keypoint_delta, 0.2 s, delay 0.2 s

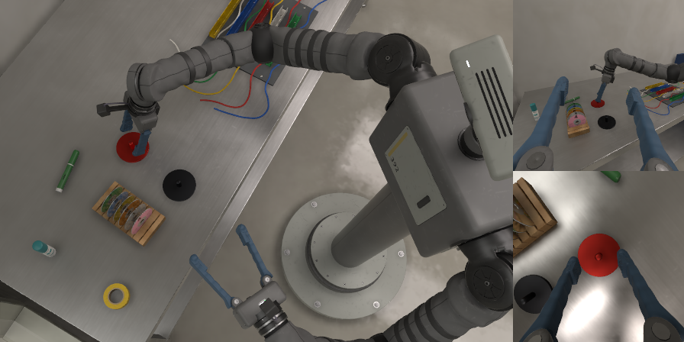R -276 1244 515, -29 94 -16, -49 0 87, 64. L -31 1001 182, -58 -2 81, 79 20 57, 100. Camera 1299, 4 94 33, 100 -4 0

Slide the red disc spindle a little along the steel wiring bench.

R492526496487500524513500477 L500500500
